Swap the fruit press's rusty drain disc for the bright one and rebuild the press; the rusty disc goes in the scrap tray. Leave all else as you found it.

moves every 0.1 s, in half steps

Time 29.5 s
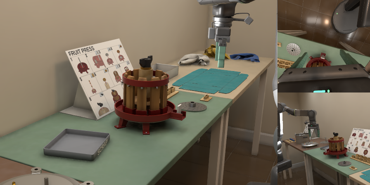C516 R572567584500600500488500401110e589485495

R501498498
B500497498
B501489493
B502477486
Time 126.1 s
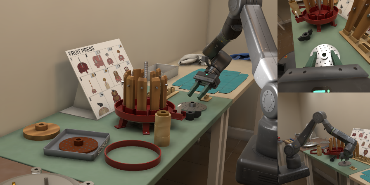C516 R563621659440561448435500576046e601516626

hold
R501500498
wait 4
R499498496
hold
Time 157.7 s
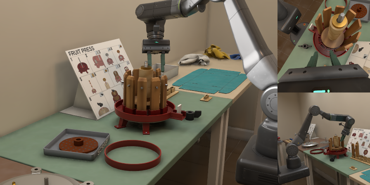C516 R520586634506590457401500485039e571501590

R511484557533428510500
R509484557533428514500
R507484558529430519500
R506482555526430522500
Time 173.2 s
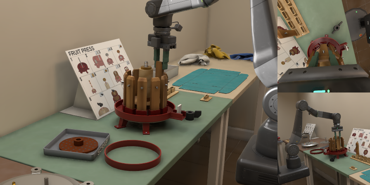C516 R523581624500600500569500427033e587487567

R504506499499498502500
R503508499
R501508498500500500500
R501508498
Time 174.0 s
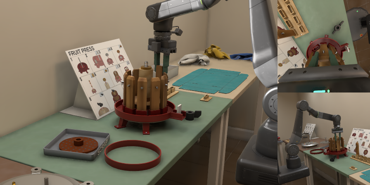C516 R524585624500600499569500428033e586487568

R501510498
R501510498
R501508498
R503508499
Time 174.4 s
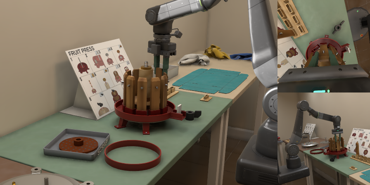C516 R524588624500600500569500428033e585488568

R503508499
R502508501
R503506499500500500510
R503504499500500500507
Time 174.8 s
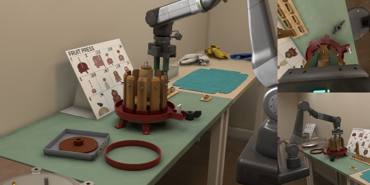C516 R524590624500600499569500428033e584488569

hold
hold
hold
hold
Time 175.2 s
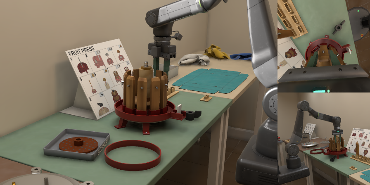C516 R524590624500600499569500428040e584488569

hold
hold
hold
R501476498
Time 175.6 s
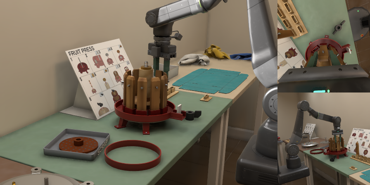C516 R524589624500600499569500428040e584488569

R500452500
R499446508502506501500
R495456519500516500500
R486476539500532500500
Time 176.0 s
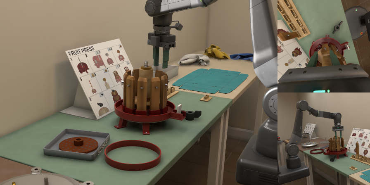C516 R523579627500600500563500422040e586487568

R479496558500548500500
R474506578500562500500
R470506589500572500500
R468508595500576500500
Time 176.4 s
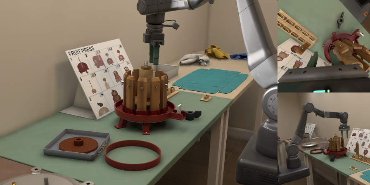C516 R516580644500600500520500402040e578493578

R466508594502576501500
R467506590502574501500
R471506585502570501500
R477514570500558500500
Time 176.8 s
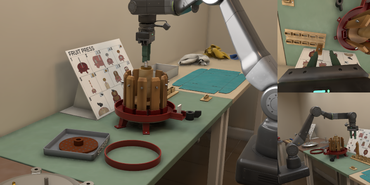C516 R509582664500600500467500406040e567504591

R482522551500542500500
R490526526502524501500
R499526508
R500518500
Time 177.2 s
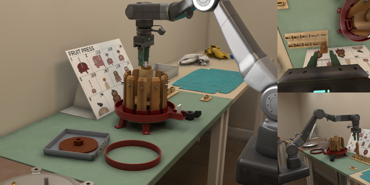C516 R507588669500600500453500412040e563510597

R501508498500500500500
hold
hold
hold
hold
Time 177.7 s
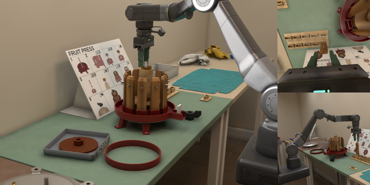C516 R507589669500600500453500412040e563510597

R501514498
R501530498
R501540498
R501540498
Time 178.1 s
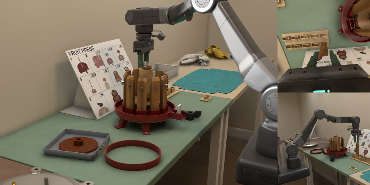C516 R507594669500600500453500412040e562512598

R501536498
R501526498
R501512496
hold
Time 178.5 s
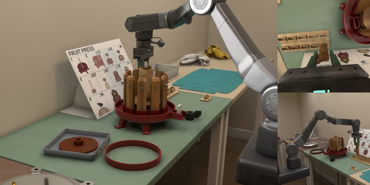C516 R507600669500600500453500412040e561513599

R501498498
R501498498500500500460
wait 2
R503500499
hold
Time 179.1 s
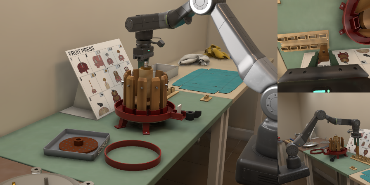C516 R507600669500600500453500412033e561513599

hold
hold
hold
R501478498
R501456498502498501500
